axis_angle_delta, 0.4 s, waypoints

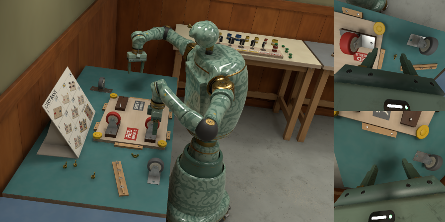R 393 -346 158, 1 1 -100, 99 15 1, 68. L 394 261 148, 0 -1 -100, 29 96 -1, 63. Base. Camera 773 1622 1073, -26 -82 -50, -97 23 12

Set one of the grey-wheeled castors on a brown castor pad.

right position: 0.0 0.0 0.0; rotation: -0.84 0.54 0.00 0.1
left position: 1.6 10.9 -2.3; rotation: 0.70 -0.10 -0.71 0.7
base: 0.0 0.0 0.0
